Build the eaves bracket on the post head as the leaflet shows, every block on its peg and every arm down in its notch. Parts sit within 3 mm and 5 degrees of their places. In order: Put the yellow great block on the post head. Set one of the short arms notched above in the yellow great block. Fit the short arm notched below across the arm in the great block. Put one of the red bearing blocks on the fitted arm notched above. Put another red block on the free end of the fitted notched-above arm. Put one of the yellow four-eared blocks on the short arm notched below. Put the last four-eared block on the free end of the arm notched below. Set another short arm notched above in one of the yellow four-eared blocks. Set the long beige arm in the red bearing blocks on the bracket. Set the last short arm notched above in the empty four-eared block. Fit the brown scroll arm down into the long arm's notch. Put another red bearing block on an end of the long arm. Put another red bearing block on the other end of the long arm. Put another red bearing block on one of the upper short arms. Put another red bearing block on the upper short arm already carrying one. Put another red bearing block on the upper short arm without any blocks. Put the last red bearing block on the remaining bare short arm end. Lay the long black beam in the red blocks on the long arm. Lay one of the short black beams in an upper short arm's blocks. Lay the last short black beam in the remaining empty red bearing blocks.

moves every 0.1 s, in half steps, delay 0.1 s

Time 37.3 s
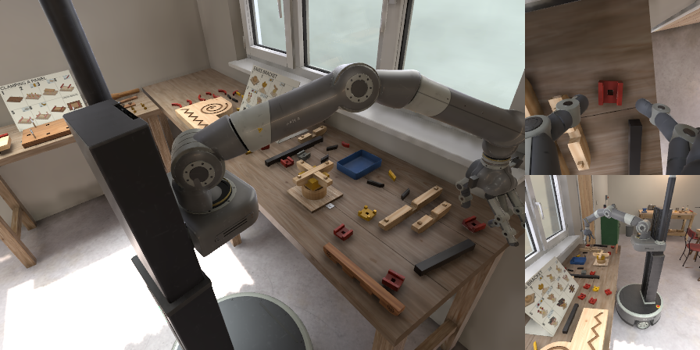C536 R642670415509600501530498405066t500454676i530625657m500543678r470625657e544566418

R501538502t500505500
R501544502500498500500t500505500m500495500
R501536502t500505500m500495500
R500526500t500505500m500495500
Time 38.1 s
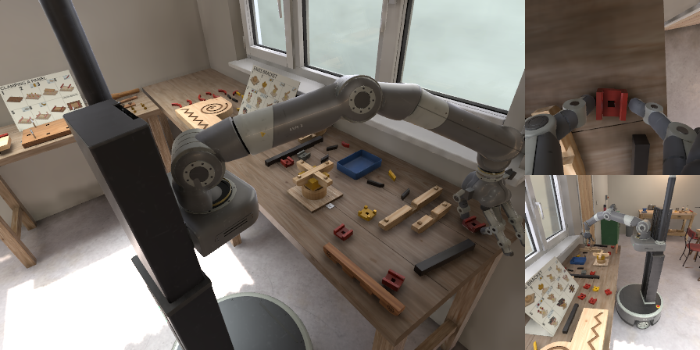C536 R643681416509600501532498405045t500464676i530625657m500533678r470625657e546573418

Rt500504500m500496500
Rt500501500m500499500
Rt500506498i500497503m500489497r500497503
Rt500512496i500493506m500479493r500493506
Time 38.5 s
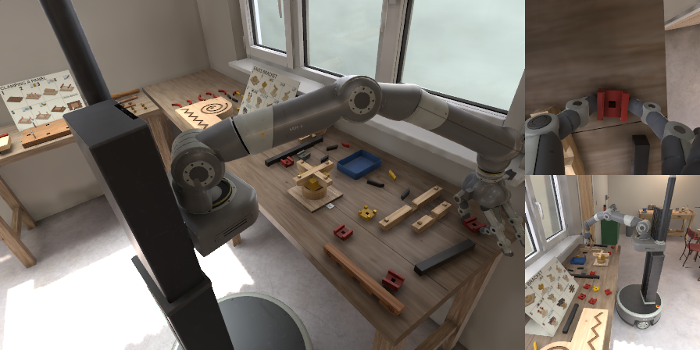C536 R643681415509600501532498405039t500468676i530624657m500530678r470624657e546573418

Rt500517494i500493506m500473490r500493506
Rt500516495i500492506m500475491r500492506
R498494501t500517495i500492506m500474491r500492506
R500486500i500492506r500492506
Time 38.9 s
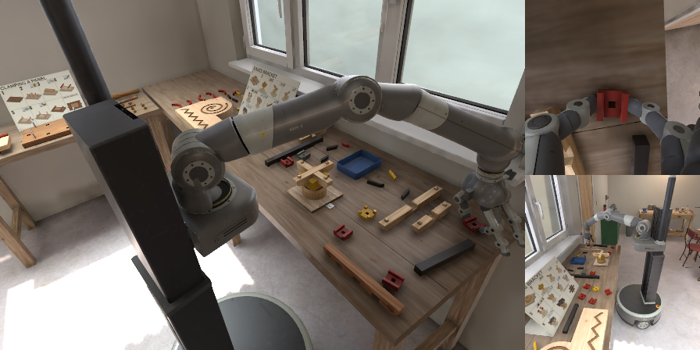C536 R643681415509600501532498405036t500469675i530616664m500528677r470616664e546573418

R500474500i500492505r500492505
R492464502500496500500i500492505r500492505
R478456509500490500500i500492505r500492505
R458452519500480500500i500492505r500492505
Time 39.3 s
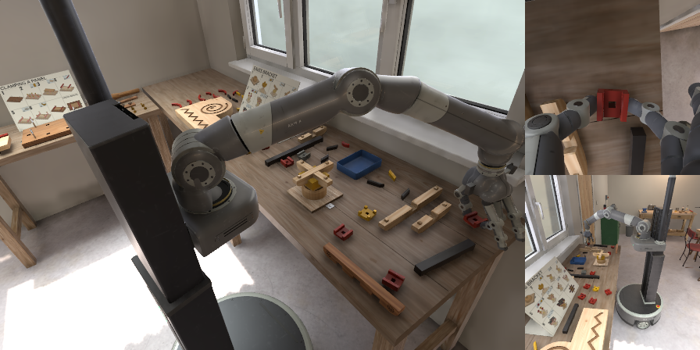C536 R642675416509600501534498406036t500469675i530607670m500528677r470607670e545569418

R437450527500468500500i500492504r500492504
R420452533499462503500
R412454535499458503500
R411460536499456503500i500496501r500496501
